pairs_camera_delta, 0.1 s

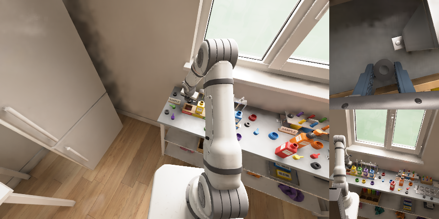R 184 -69 963, 18 35 92, 85 41 -32, 33. Base. Camera 750, 0 -62 -79

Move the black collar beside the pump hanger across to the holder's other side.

position x=-5 y=-5 z=-35 rotation rx=+0.0 ry=-0.1 rz=+0.0 grip=-32 | base forward=+0 left=+0 turn_left=+0.0
